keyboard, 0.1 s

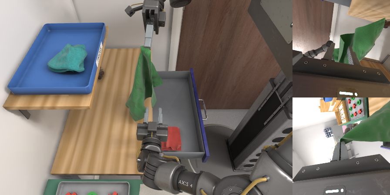R -5 374 498, -14 40 -90, 6 91 40, 2. L 13 638 427, 7 3 100, -100 0 7, 40. Base. Camera 1557, -2 79 61, 100 2 0

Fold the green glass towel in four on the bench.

R> x1 L> w8
